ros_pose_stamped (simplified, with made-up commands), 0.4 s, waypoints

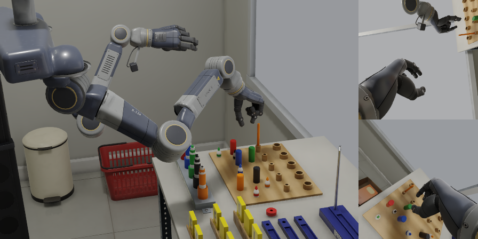R 650 -174 136, 0 1 -100, 100 8 0, 13, tips 15 27 124, 15 67 126, 6 43 74, -10 40 66, -22 39 59. L 576 89 323, 88 25 -41, -40 85 -34, 33, tips 15 -22 124, 24 -71 125, 6 -71 125, -10 -40 66, -21 -39 59. Base. Camera -236 -1629 905, 37 83 -41, 91 -42 -4
right_pose: {position: {x: 0.6495, y: -0.1741, z: 0.1364}, orientation: {x: -0.680, y: -0.733, z: -0.001, w: 0.004}}
right_gripper: {position: 0.0134}
right_thumb: {thumb_x: 0.0151, thumb_y: 0.0268, thumb_z: 0.1243}
right_index: {index_x: 0.0155, index_y: 0.0673, index_z: 0.1256}
right_middle: {middle_x: 0.0060, middle_y: 0.0432, middle_z: 0.0742}
right_ring: {ring_x: -0.0100, ring_y: 0.0403, ring_z: 0.0658}
right_little: {little_x: -0.0217, little_y: 0.0390, little_z: 0.0592}
left_pose: {position: {x: 0.5757, y: 0.0894, z: 0.3233}, orientation: {x: -0.270, y: 0.796, z: -0.028, w: 0.541}}
left_gripper: {position: 0.0332}
left_thumb: {thumb_x: 0.0150, thumb_y: -0.0224, thumb_z: 0.1240}
left_index: {index_x: 0.0238, index_y: -0.0705, index_z: 0.1254}
left_middle: {middle_x: 0.0058, middle_y: -0.0708, middle_z: 0.1253}
left_ring: {ring_x: -0.0095, ring_y: -0.0401, ring_z: 0.0664}
left_little: {little_x: -0.0212, little_y: -0.0390, little_z: 0.0594}
base: {forward: 0.0000, left: 0.0000, turn_left: 0.000}

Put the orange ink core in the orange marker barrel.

right_pose: {position: {x: 0.7103, y: -0.1487, z: 0.1169}, orientation: {x: -0.700, y: -0.714, z: -0.001, w: 0.000}}
right_gripper: {position: 0.0138}
right_thumb: {thumb_x: 0.0157, thumb_y: 0.0270, thumb_z: 0.1247}
right_index: {index_x: 0.0155, index_y: 0.0664, index_z: 0.1259}
right_middle: {middle_x: 0.0060, middle_y: 0.0434, middle_z: 0.0741}
right_little: {little_x: -0.0215, little_y: 0.0391, little_z: 0.0595}
left_pose: {position: {x: 0.5756, y: 0.0892, z: 0.3234}, orientation: {x: -0.269, y: 0.796, z: -0.028, w: 0.541}}
left_gripper: {position: 0.0331}
left_thumb: {thumb_x: 0.0152, thumb_y: -0.0223, thumb_z: 0.1240}
left_middle: {middle_x: 0.0058, middle_y: -0.0710, middle_z: 0.1254}
left_ring: {ring_x: -0.0096, ring_y: -0.0402, ring_z: 0.0666}
left_little: {little_x: -0.0211, little_y: -0.0394, little_z: 0.0599}
base: {forward: 0.0002, left: 0.0001, turn_left: 0.000}
